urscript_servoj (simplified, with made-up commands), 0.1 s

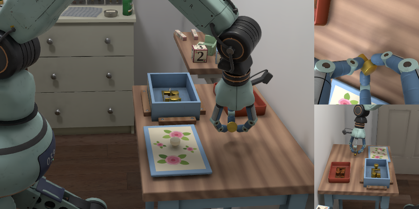R joints 15 26 91 23 53 63, 518 -68 43, 8 25 -96, -2 -97 -26, 17, tips 0 -13 142, 17 7 144, -17 6 144. Torso joints 149. Base. Camera 346 -911 541, -1 88 -47, 100 3 2
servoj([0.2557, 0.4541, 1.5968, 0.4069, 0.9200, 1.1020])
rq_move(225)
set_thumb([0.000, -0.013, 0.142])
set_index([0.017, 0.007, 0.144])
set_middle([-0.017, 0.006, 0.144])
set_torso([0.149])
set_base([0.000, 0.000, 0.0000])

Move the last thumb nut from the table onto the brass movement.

servoj([0.1693, 0.4187, 1.6275, 0.1681, 0.8388, 1.3064])
rq_move(251)
set_thumb([0.000, 0.006, 0.130])
set_index([-0.016, -0.008, 0.119])
set_middle([0.017, -0.008, 0.119])
